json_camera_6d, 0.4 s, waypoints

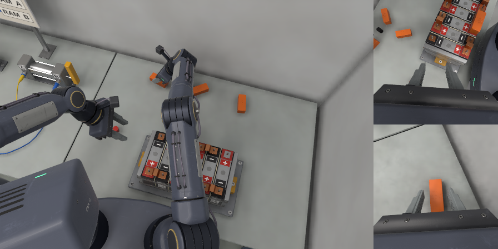R -119 -210 1262, -50 10 86, 51 -77 39, 52. L -203 18 932, 46 36 81, 5 90 -43, 45. Base. Camera 1099, 4 -43 -90
{"right": {"position": [-0.119, -0.210, 1.262], "rotation": [-0.697, -0.634, -0.334, 0.511, -0.766, 0.389], "gripper": 0.052}, "left": {"position": [-0.203, 0.018, 0.932], "rotation": [0.886, -0.234, -0.400, 0.046, 0.903, -0.426], "gripper": 0.045}, "base": [0.000, 0.000, 0.000]}

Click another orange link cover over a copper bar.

{"right": {"position": [-0.121, -0.199, 1.287], "rotation": [-0.696, -0.635, -0.335, 0.512, -0.766, 0.390], "gripper": 0.052}, "left": {"position": [-0.203, 0.018, 0.932], "rotation": [0.886, -0.234, -0.400, 0.046, 0.903, -0.427], "gripper": 0.045}, "base": [0.000, 0.000, 0.001]}
